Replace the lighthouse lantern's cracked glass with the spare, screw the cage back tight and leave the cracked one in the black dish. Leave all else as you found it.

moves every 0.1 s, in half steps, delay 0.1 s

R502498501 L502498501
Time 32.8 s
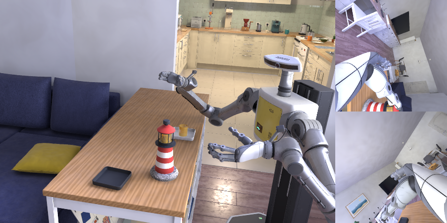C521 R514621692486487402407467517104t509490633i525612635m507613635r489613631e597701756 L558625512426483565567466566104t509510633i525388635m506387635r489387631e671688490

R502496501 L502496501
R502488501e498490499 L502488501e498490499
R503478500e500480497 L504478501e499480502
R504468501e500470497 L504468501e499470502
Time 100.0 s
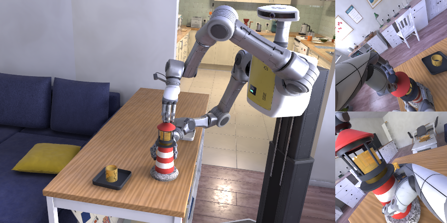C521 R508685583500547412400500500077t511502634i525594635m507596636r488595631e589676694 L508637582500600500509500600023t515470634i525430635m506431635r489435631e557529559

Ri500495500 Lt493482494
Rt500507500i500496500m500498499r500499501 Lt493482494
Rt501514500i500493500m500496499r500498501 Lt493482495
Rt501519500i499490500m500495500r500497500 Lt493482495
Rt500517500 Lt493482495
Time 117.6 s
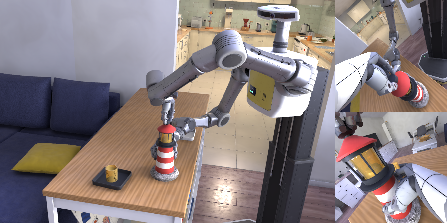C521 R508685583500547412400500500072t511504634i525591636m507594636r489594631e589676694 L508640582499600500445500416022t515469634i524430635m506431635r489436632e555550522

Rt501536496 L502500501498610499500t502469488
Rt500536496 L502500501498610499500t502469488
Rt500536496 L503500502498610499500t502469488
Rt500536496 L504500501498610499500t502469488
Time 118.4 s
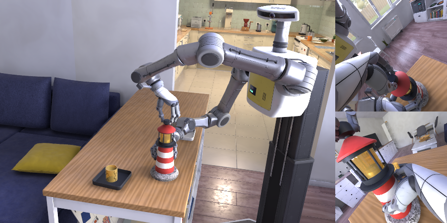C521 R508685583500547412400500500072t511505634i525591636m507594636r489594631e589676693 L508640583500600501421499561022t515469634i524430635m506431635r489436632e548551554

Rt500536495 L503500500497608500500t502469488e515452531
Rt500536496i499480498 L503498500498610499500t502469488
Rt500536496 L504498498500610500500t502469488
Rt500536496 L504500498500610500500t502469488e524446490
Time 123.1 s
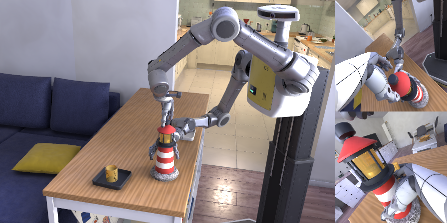C521 R508685583500547412400500500104t509490633i525610636m507613635r489613631e589676694 L508640583500600500476500403083t511498634i524399636m506399635r489399632e558529550

hold
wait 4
R503498502 L503494500
R502496514 L503480500
R502490531 L506462495
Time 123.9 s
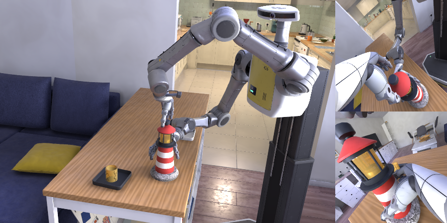C521 R508685584500547412400500500104t509490633i525610636m507613635r489613631e589675695 L508638583500600500476500403084t510499634i524399636m506399635r489398632e558528550

R502484556e499486549 L520442482
R502480573e499480566 L535430466
R502474583e498470578 L553434447e546446474
R502464586e496464581 L563444434
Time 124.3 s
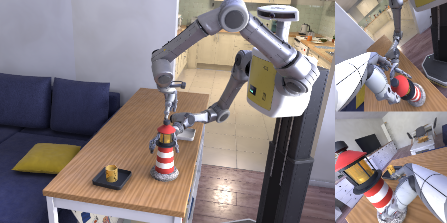C521 R508681599500547412400500500104t509490633i525610636m507613635r489613631e590671708 L514626576499600500476500403084t510499634i524399636m506399635r489398632e567517546

R500460584e496458581 L563450430
R500458582e495456578 L560456435e550464452
R499456576e496452574 L548468448e540476455
R501460567e497454565 L532478466e526488467
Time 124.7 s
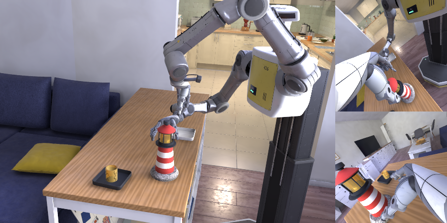C521 R508672617500547412400500500104t509490633i525610636m507613635r489613631e591662725 L526617563499600501477500403084t510499634i524399636m506399635r489398632e578507536

R500470552 L516488485e509496484
R501480533 Le500502497
R501490516
L502500497
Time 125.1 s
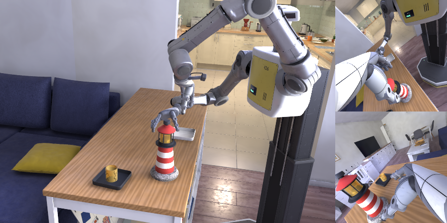C521 R507668626500547412400500500104t509490633i525610636m507613635r489613631e592656733 L528615561500600500477500403084t510499634i524399636m506399635r489398632e580507534

hold
hold
hold
L503498500
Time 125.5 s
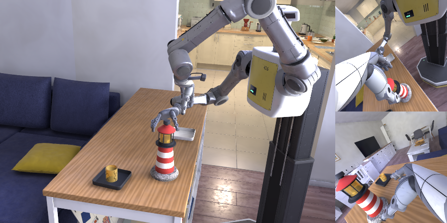C521 R508668626500547412400500500104t509490633i525610636m507613635r489613631e592656733 L528615560500600500477500403084t510499634i524399636m506399635r489398632e580507533

hold
hold
hold
hold
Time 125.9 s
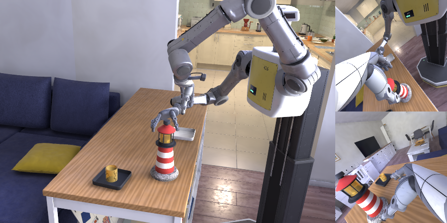C521 R508668626500547412400500500104t509490633i525610636m507613635r489613631e592656733 L528615561500600500476500403084t510499634i524399636m506399635r489398632e580507534

hold
hold
hold
hold
